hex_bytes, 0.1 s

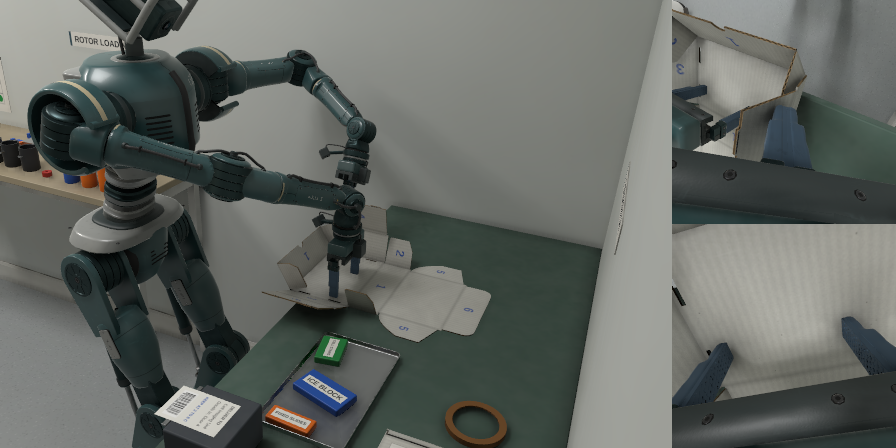R 42 778 1297, -1 100 0, 43 0 90, 110. L 40 676 1487, -19 90 -40, 37 44 81, 0. Base. Camera 1592, 1 44 90, 100 -3 0

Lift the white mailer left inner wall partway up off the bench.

80080080080080080000488A7F8801800800800FF0800800800
